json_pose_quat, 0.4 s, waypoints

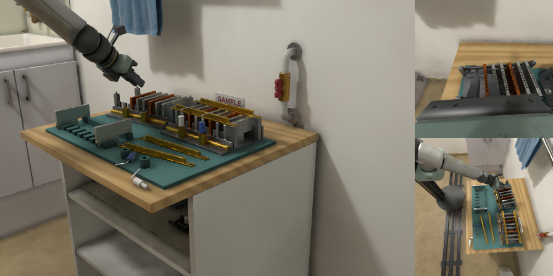R 657 -236 112, 75 10 -66, 16 -99 3, 17. Base. Camera -59 -1367 400, 62 71 -34, 75 -66 -2
{"arm": {"position": [0.657, -0.236, 0.112], "rotation": [0.021, -0.907, -0.081, -0.413], "gripper": 0.017}, "base": [0.000, 0.000, 0.000]}

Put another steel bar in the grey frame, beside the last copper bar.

{"arm": {"position": [0.501, -0.202, 0.112], "rotation": [-0.038, -0.921, -0.036, -0.386]}}
